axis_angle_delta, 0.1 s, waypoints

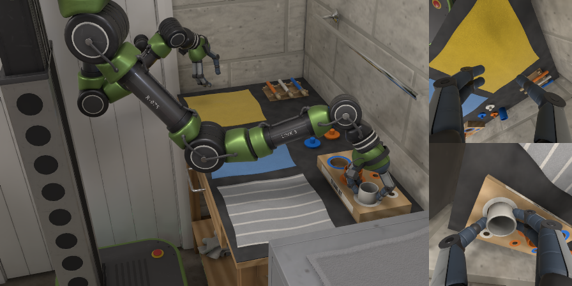R 681 -424 861, 13 11 -98, -57 82 2, 40, tips 0 -29 145, 12 28 146, -12 28 146. L 428 251 919, 34 0 -94, 72 64 26, 54, tips 0 36 146, 12 -35 146, -12 -35 146. Base. Camera 112 -1330 1649, 17 83 -53, 97 -22 -5

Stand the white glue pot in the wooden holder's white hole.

right position: 0.0 0.0 -0.2; rotation: 0.52 -0.85 -0.05 0.3; gripper: 2.5; thumb: 0.0 0.3 -0.1; index: 0.0 -0.3 -0.1; middle: 0.0 -0.3 0.0
left position: 0.0 0.1 0.0; rotation: -0.77 0.28 0.57 0.8; thumb: 0.0 0.0 -0.1; index: 0.0 0.0 0.0; middle: 0.0 0.0 0.0
base: 0.0 0.0 0.0
